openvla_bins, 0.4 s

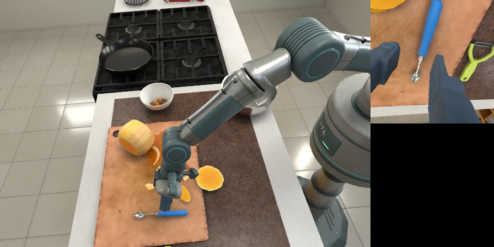R -63 256 821, -16 81 57, 4 58 -81, 44. Camera 1792, -4 -63 -77

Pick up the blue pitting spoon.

124 150 149 128 129 129 79
